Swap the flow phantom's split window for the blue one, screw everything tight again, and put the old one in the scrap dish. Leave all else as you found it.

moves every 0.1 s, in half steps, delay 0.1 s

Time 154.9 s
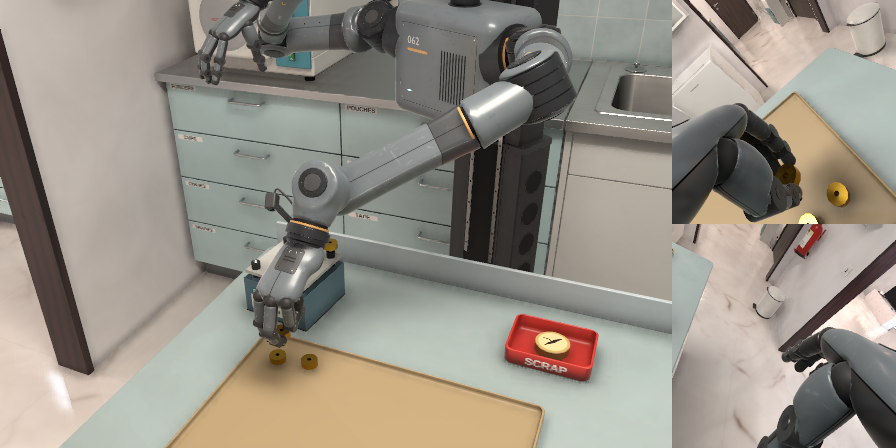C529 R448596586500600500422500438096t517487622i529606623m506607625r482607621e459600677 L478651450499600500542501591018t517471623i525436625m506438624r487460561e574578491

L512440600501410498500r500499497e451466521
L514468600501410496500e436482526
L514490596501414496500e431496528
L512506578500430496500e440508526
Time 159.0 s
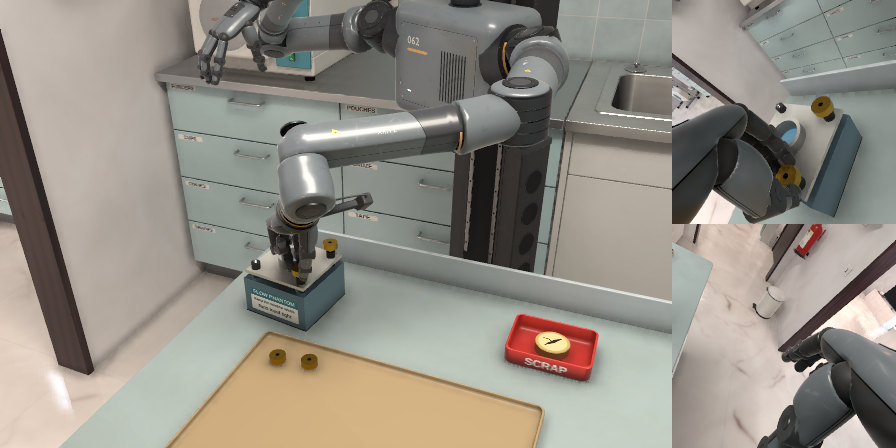C529 R447597586500600500422500438096t517487622i529606623m506607625r482607621e459600677 L483647480500600501532501405018t517472623i525437625m506438624r486457557e565588494

L499492502498506499500
hold
L502498501500500500500
hold
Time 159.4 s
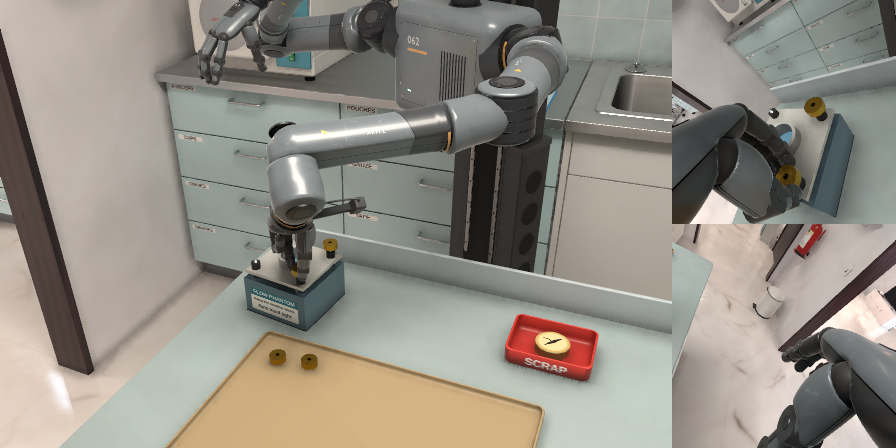C529 R448596586500600500422500438096t517487622i529606623m506607625r482607621e459600677 L483647480499600501529501404018t516472623i525437625m506438624r486457557e564588494

hold
hold
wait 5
L499496502500498500500t501493499i500504499m500503499
L499494502498496499500t500501500i500501500m500501500
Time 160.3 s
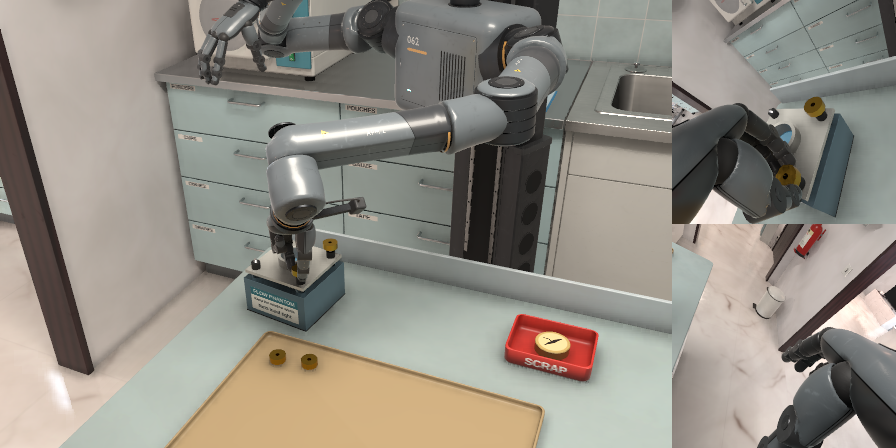C529 R448597586500600500422500438096t517487622i529606623m506607625r482607621e459600677 L483647480500600501529501404018t516472623i525437625m506438624r486457557e564588494

L499494502498498499500i500499500m500499500
L500490500500502500500t500501500i500498500m500498500
L501474498500500500500t500501500i500498500m500497500
L500462494500488500500t500502500i500497500m500497500
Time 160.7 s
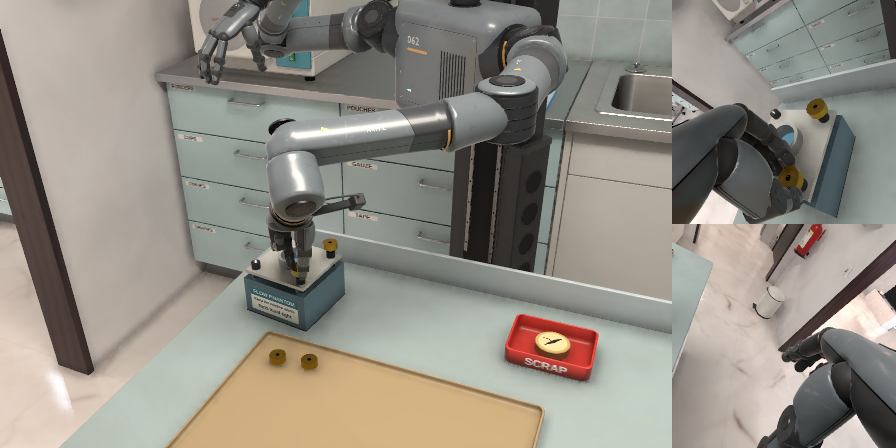C529 R448596586500600500422500438096t517487622i529606623m506607625r482607621e459600677 L483646481500600500530500405022t516474623i525435625m506436624r486457557e564587494

L505466476498450499500t500508500i501490500m500490500r500501504
L509480456498412499500i501490500m500490500r500502506e586474472
L512494447500396500500t501505500r500503507e597466478
L512502449502392501500r500502506
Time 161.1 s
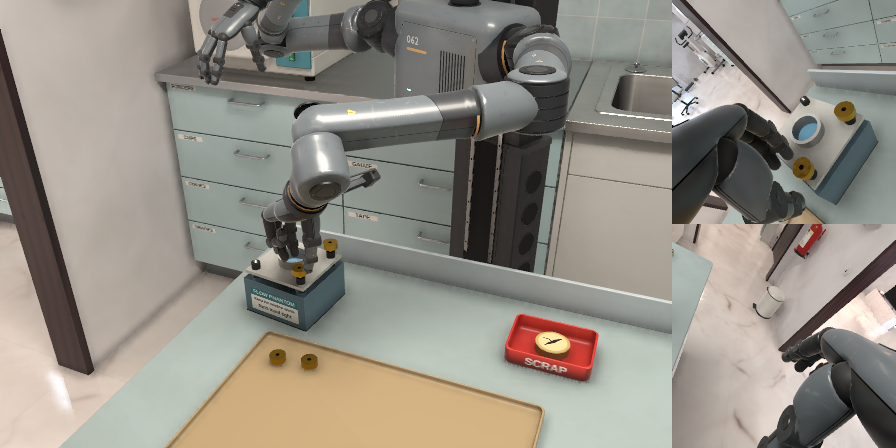C529 R448596587500600500422500438096t517487622i529606623m506607625r482607621e459600677 L484640474501600499568499427038t516481623i526426625m506427625r487459561e574583491

L508504452499396502500
L505504455499400502500r500500503e558458501
L506512457500408500500e535458505
L505520461500416500500e519470506
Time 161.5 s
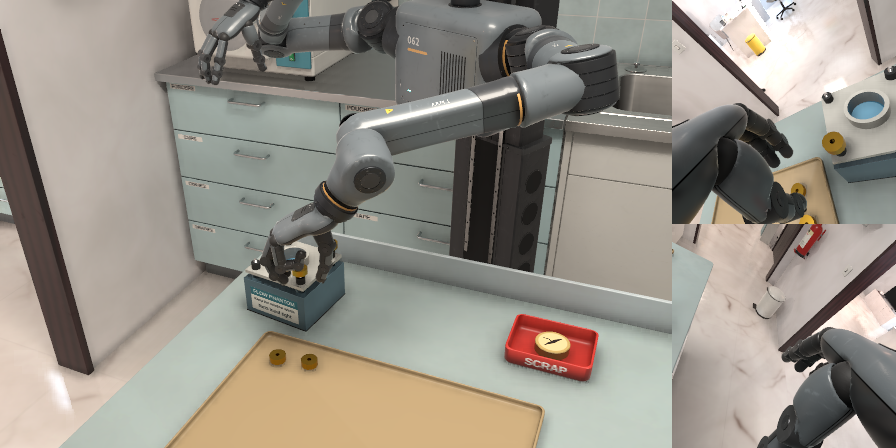C529 R448596586500600500422500438096t517487622i529606623m506607625r482607621e459600677 L486640464501600500600499495040t517481623i526424625m506425625r487460566e590575489

L504530463497422501500
L504558467497430501500
L502584473499438502500
L503588477499450502500
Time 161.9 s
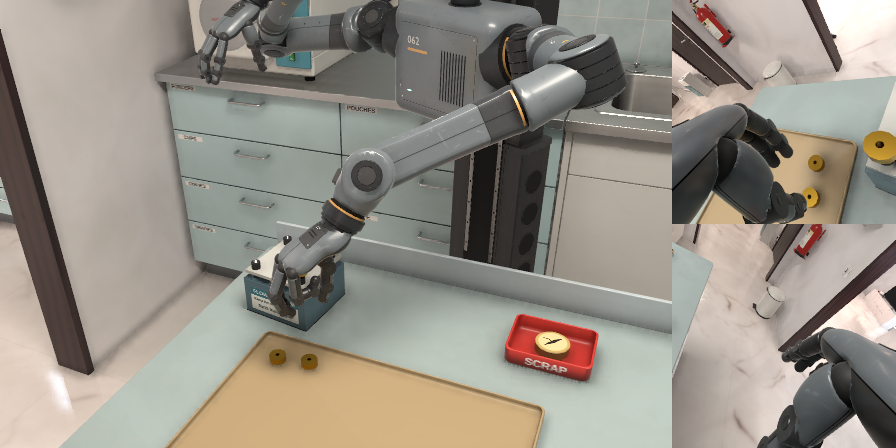C529 R448596587500600500422500438096t517487622i529606623m506607625r482607621e459600677 L487650456501600501588499548040t517481623i526424625m506425625r487460567e591572490

L502578479497460501500
L501562486498468499500
L501544492498476499500
L501524496
